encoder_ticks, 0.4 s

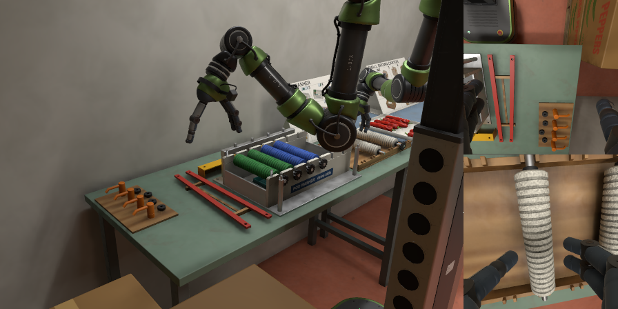R joints 35 10 79 27 -108 59, 445 -439 92, 0 -13 -99, 0 -99 13, 52, tips 0 -35 146, 12 34 146, -12 34 146. L joints 41 -3 138 -28 -103 -150, 302 481 344, 0 0 -100, 8 100 0, 126, tips 0 75 145, 12 -74 147, -12 -74 147. Torso joints 772. Base. Camera -531 1125 719, 70 -60 -39, -65 -76 0
2450,2165,2950,2358,823,2719,52,0,-35,146,12,34,146,-12,34,146,2518,2016,3622,1734,879,343,126,0,75,145,12,-74,147,-12,-74,147,772,0,0,2048

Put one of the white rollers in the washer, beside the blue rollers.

2450,2176,2882,2350,874,2688,53,0,-35,146,12,34,147,-12,34,146,2518,2016,3622,1734,879,343,126,0,75,145,12,-74,147,-12,-74,147,772,0,0,2048
